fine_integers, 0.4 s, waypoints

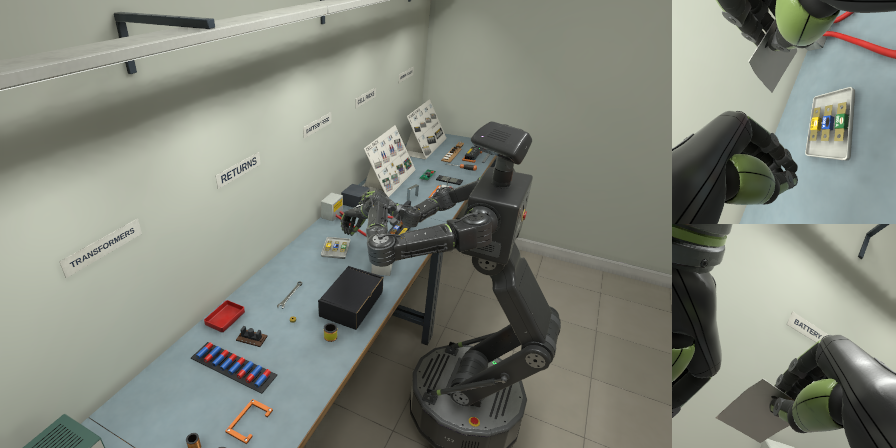R 565 1 240, 89 1 -45, 44 -16 88, 0, tips 15 41 124, 21 53 125, 3 53 126, -12 52 121, -27 50 109. L 554 123 170, 23 22 -95, -85 52 -9, 0, tips 15 -44 124, 21 -55 125, 4 -50 126, -12 -51 122, -28 -53 109. Base. Camera -194 1565 1185, 42 -74 -52, -87 -49 -1
56521,72,23998,16812,14447,10454,0,1474,4097,12448,2054,5252,12508,337,5295,12645,-1196,5242,12123,-2695,5041,10918,55358,12346,16994,-14007,24553,1108,0,1496,-4391,12443,2072,-5456,12538,364,-5036,12583,-1244,-5119,12180,-2802,-5265,10875,0,0,0

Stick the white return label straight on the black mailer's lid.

56517,43,24000,16763,14437,10415,0,1347,4745,12242,2032,4846,12366,360,5067,12551,-1281,5282,12124,-2793,4979,10893,55343,12321,17004,-14006,24564,1088,47,1493,-4836,12285,2128,-5204,12481,381,-4885,12519,-1210,-5042,12172,-2792,-5250,10870,-3684,9364,55
